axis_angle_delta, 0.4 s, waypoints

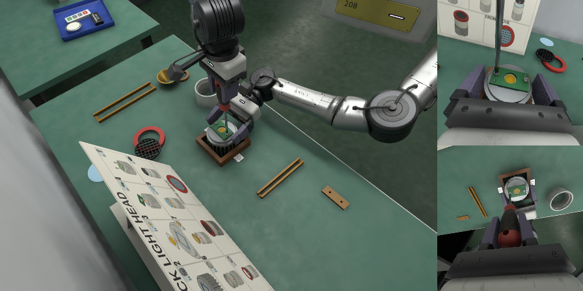R 560 -175 1063, 1 0 -100, -29 -96 0, 32. L 547 -197 889, 95 -17 -26, -18 -98 0, 87. Base. Camera 940 120 1537, -43 -37 -82, -57 82 -7

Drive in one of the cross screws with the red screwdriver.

right position: 0.0 0.0 -0.8; rotation: 0.00 0.01 -1.00 12.7; gripper: 0.0
left gripper: 7.7
base: 0.0 0.0 0.0
